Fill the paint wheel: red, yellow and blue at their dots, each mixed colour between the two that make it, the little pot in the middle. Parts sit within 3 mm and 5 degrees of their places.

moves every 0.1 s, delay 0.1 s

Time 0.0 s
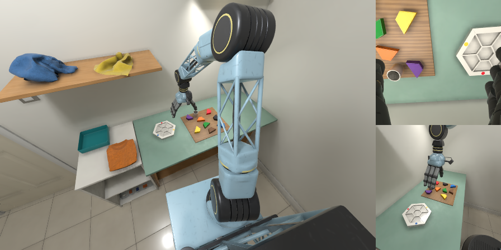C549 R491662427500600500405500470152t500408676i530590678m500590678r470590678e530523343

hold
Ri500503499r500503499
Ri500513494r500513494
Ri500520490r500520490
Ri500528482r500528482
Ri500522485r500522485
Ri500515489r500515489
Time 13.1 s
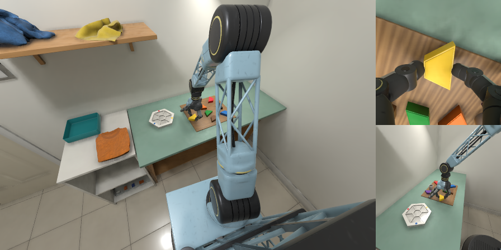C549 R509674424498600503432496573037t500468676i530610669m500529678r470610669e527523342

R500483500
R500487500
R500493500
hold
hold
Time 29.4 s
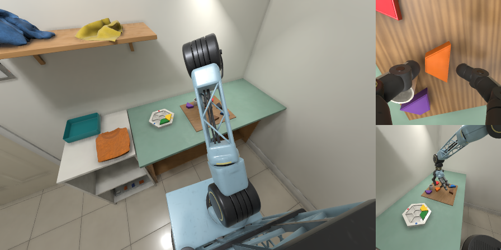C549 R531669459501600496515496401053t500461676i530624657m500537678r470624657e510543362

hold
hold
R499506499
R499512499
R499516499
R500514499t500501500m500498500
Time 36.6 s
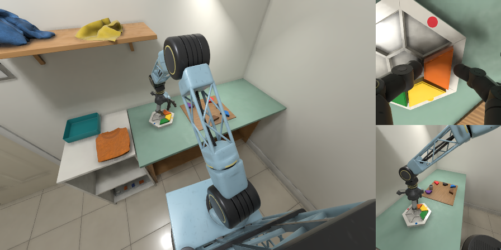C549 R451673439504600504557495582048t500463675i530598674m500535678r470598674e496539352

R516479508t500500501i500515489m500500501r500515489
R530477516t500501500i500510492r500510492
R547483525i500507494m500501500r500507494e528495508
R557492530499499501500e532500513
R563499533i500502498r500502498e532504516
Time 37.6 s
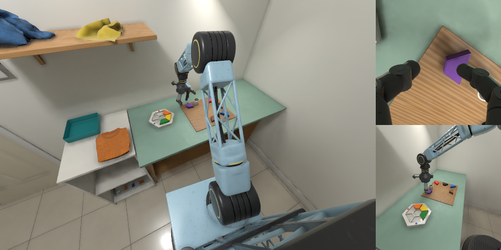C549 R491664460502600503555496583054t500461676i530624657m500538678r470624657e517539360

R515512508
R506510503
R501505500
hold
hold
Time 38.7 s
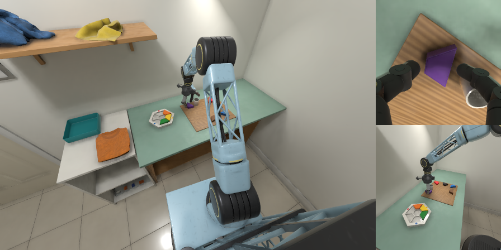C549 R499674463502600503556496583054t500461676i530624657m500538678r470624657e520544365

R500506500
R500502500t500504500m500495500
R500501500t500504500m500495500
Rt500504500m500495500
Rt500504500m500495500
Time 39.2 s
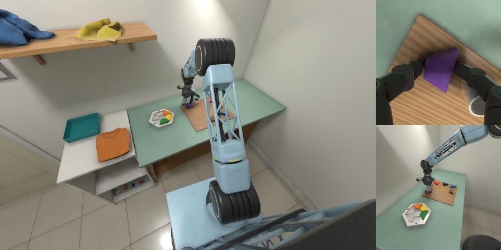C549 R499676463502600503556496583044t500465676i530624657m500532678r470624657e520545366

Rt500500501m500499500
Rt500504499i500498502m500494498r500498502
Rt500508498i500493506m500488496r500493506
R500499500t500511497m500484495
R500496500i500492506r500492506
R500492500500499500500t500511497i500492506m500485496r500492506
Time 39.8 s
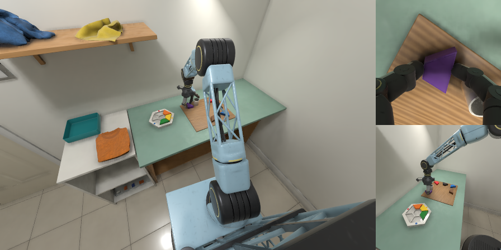C549 R499676463502600503556496583038t500467676i530620661m500529677r470620661e520545366

R497485498500495500500i500492506r500492506
R492480495500489500500i500492505r500492505
R481479489500478500500i500492505m500484496r500492505
R471483484500468500500i500492505r500492505
R464488480500463500500i500492505r500492505
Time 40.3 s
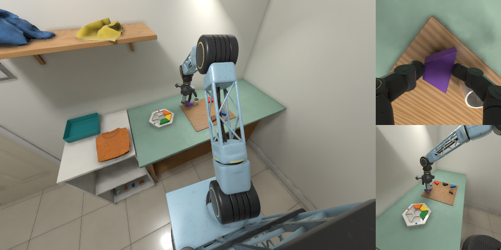C549 R493668460501600504536496593038t500468675i530607670m500529678r470607670e521539361

R462492479500463500500i500492505r500492505
R461496479500463500500e501495495
R460497478500463500500e501497497
R461497478499463500500e500499498
R460498478499463500500i500500499r500500499e499500500
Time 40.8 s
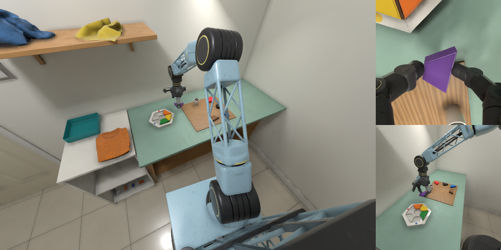C549 R476665451499600504477496597038t500468675i530598675m500529678r470598675e521537359

R460499479500463500500
R461498479500463500500
R461497478500463500500i500497501r500497501
R461498478499463501500
R461499479499463501500
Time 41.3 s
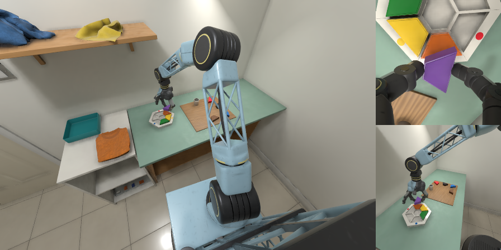C549 R455664440498600503421496562038t500468675i530598675m500529678r470598675e519537359

R462500480500464500500
R464502481500467500500
R470504483500472500500
R479507489500480501500
R485509492500487501500
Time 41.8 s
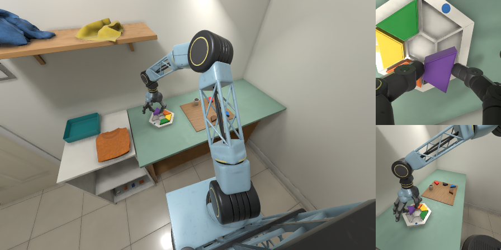C549 R437665429497600501400497506038t500468675i530595676m500529678r470595676e516541361

R492509495
R497507498
R500503500500500500500
hold
hold
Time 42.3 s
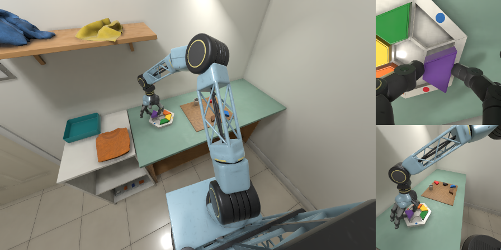C549 R433669427496600500400496494038t500468675i530595676m500529678r470595676e514543363

R500499499
hold
hold
R500500500500501500500
R499500499500503501500
R499501498500504501500
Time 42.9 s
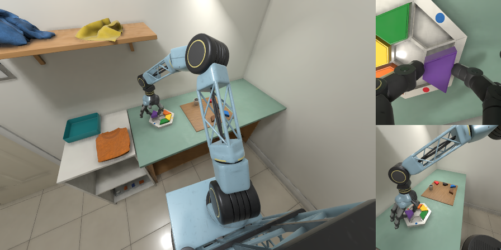C549 R432669427496600500400496494038t500468675i530595676m500529678r470595676e514543363

R500502498
R500504499
R500505500
R501505500
R501505500
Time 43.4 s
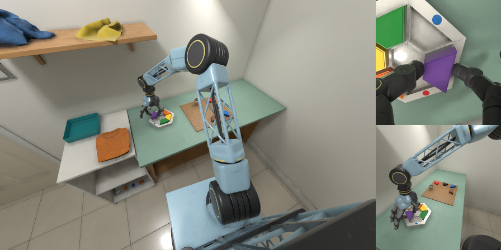C549 R432671427495600500400495497038t500468675i530595676m500529678r470595676e513543363

R500505500
R500505500
R500505500
R500505500e502503503
R500505500e502503503
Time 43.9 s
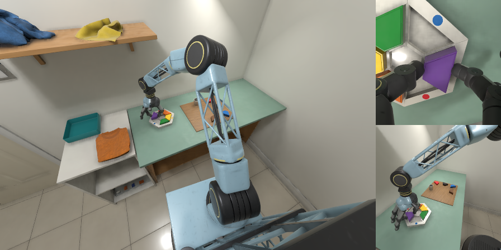C549 R432673427495600500400495497038t500468675i530595676m500529678r470595676e513544364

R501505500e501503502
R500503500e500501501
hold
hold
hold
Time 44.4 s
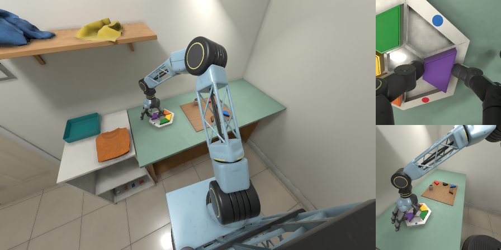C549 R432675427495600500400495498038t500468675i530595676m500529678r470595676e513546365

Rt500508498m500488497
R500499500t500503499m500496499
Rt500499500m500501500
R500499500
R500498500t500499500
Rt500499500m500501500
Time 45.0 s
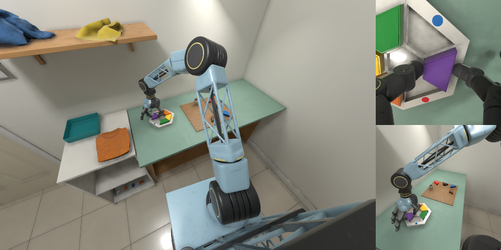C549 R432675427495600500400495498041t500466676i530595676m500531678r470595676e513545365

R501496500t500497500m500502500
R501493500t500492500i500510495m500508500r500510495
R501487500i500519489m500508500r500519489
R500485500t500495500i500520488r500520488
R500489499i500519487r500519487e498494493
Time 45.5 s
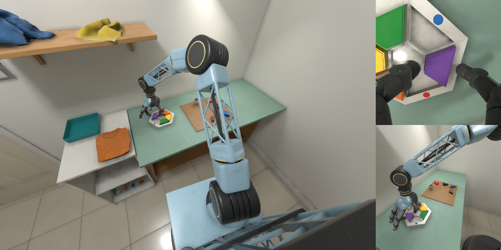C549 R432671427495600500400495497055t500460676i530607670m500538678r470607670e514544364

Ri500513491r500513491e492494492
Ri500509493r500509493e489495492
R501499501t500501500m500499500e489494491
R514492502500499500500t500502500i500501499m500496499r500501499e498488487
R531482503500496500500t500500501i500501499m500499500r500501499
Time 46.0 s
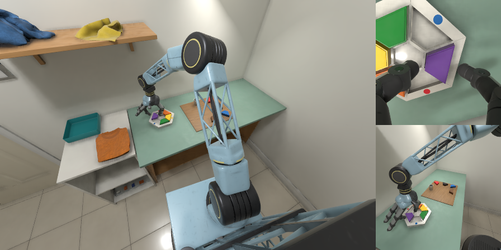C549 R433669427495600500400495497056t500459676i530624658m500539678r470624658e511541360

R551480505500492500500t500502500m500496499
R564489507500489500500t500500501m500501500
R570497507500487500500t500501500
R572499506500486500500m500501501
R572499507499486499500
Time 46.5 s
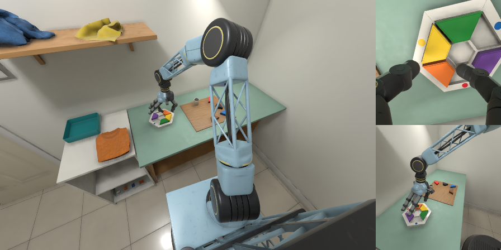C549 R461663429495600500402495480054t500460676i530624657m500537678r470624657e526532354

R571500507499486499500
R571501507499486499500e534494491
R571500507500486500500e519491487
R571499507500486500500e508489485
R570499507500487499500e504491488
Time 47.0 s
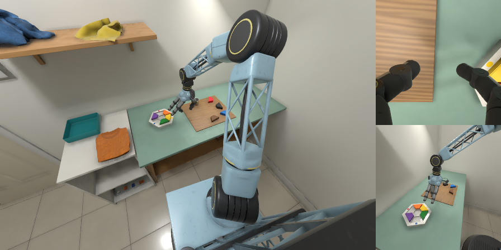C549 R498663433495600499410495456054t500461676i530624657m500537678r470624657e543528350

R571500507500487499500e504494491
R571501507499486499500e504497495
R571500507500486499500e503498497
R571500507500486499500e503500500
R571499507500486499500e504502503
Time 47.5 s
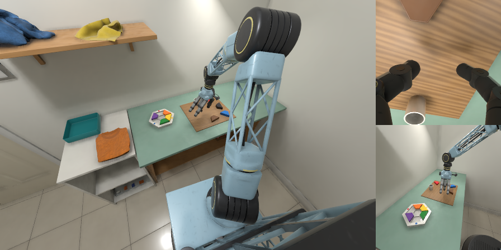C549 R535663437496600497424495436054t500461676i530624657m500537678r470625657e546525345

R570500507500486499500e504505506
R564502506500487499500e504507508
R556504505500488499500e505508510
R544507504500491499500e504508511
R533510504501495499500e501508511
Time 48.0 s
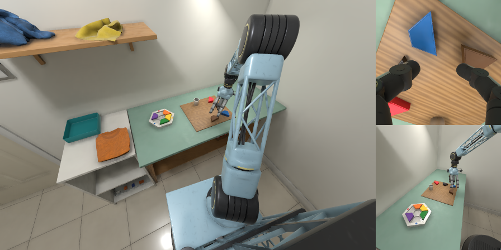C549 R569664440497600496442495419054t500461676i530624657m500537678r470625657e550529350

R519511502e499507509
R508511501500499499500e499506507
R502506500
hold
hold
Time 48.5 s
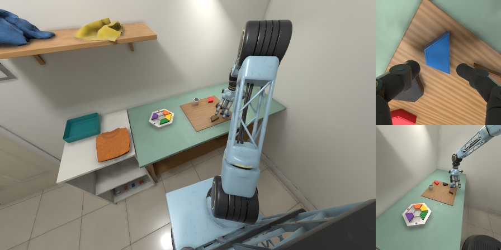C549 R575668440498600496443496418054t500461676i530624657m500537678r470625657e550531353

R500500500
hold
R502501498500495500500
R505503497500489500500e502500500
R505503497500490501500e500500501
Re499500501
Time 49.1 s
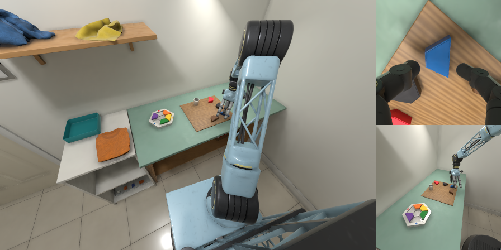C549 R576669440498600496451496413054t500461676i530624657m500537678r470625657e551531353

R500500499500499500500
hold
R500500500
R500505500
R500510500
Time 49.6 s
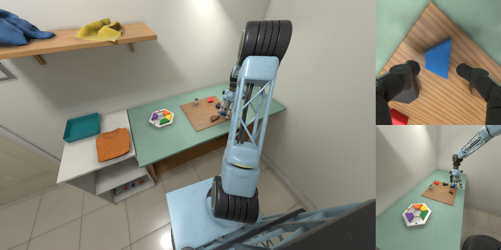C549 R576669439498600496453496412054t500461676i530625657m500537678r470625657e550531353

R500514500
R500514500t500501500m500498500
R500512500t500505500m500495500
R500508500m500494500
Rt500505500m500494500
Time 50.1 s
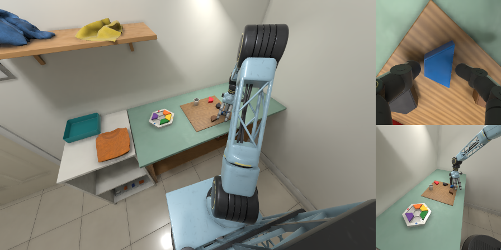C549 R576676440498600496453496412049t500463676i530624657m500535678r470625657e551534355

Rt500505500m500494500
Rt500505500m500494500
R500500500t500502500m500498500
Rt500504499i500499501m500494498r500499501
Rt500507498i500493506m500488496r500493506
Rt500511497m500482494
Ri500492506m500483495r500492506
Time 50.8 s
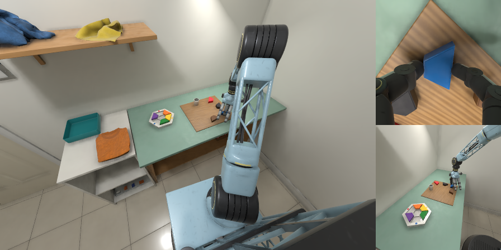C549 R576676440498600496453496412038t500467676i530621660m500529678r470621660e551534356

R500496500t500512497i500492506m500483495r500492506
R500492500i500492506r500492506
R500486500i500492505r500492505
R500482500i500492505r500492505
R500481500i500492505r500492505
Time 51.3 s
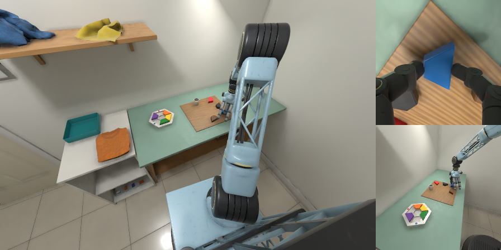C549 R576672439498600496453496412037t500468676i530609669m500528678r470609669e551533355

R500485500i500492505r500492505
R500492500i500492505r500492505
hold
hold
hold
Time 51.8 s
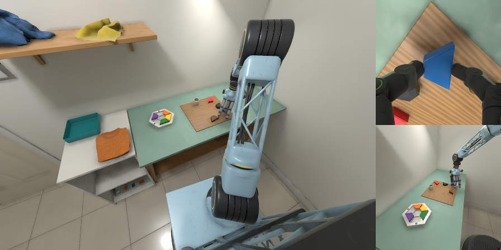C549 R576667440498600496453496412037t500468676i530598675m500528678r470598675e551530352

R499491500
R495482499
R475476495e493487483
R452479492500501500500e487484480
R437487490e479486482
R433495489500502500500e474489487
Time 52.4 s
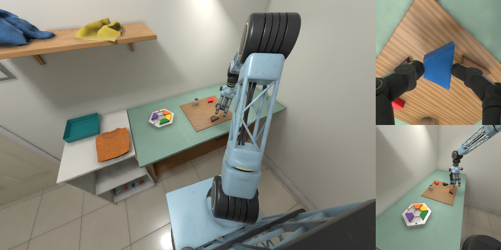C549 R566659438498600497453496412037t500468676i530598676m500528678r470598676e548526346

R433502488
R433502488500502500500
R433503488
R433503489499502500500
R433502489499502501500
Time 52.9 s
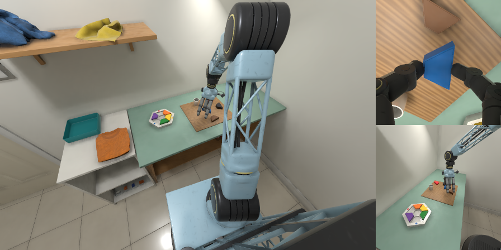C549 R532659432498600497450497414037t500468676i530598676m500528678r470598676e535521341

R433502489500502501500e473499496
R433503488500502501500e472500496
R432503488500502500500
R434503489
R434502489500502501500
